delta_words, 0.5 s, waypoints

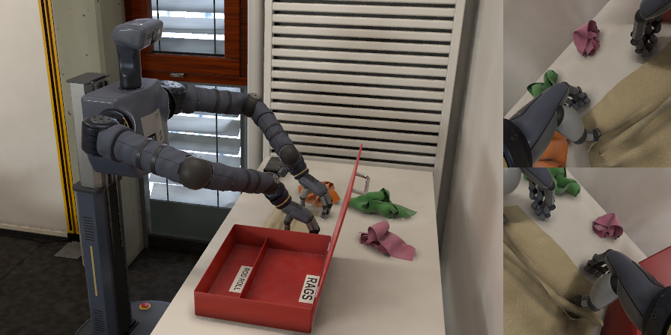R 164 932 1698, 2 100 0, 100 -2 -5, 53, tips 16 11 124, 21 80 125, 4 80 125, -13 79 122, -27 81 110. L 226 932 1875, 2 100 -1, -90 2 44, 56, tips 17 -9 124, 21 -80 126, 4 -80 125, -13 -79 122, -27 -82 109. Base. Camera 1747, 0 38 93, 100 0 0

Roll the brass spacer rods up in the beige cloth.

R down 2 near 1 tipaway 0 open 8t498494499i500502500m500502500r500502500l500502500 L down 2 away 1 tipaway 0 open 3t498498501i500498500m500498500r500498500l500499500 B500500500
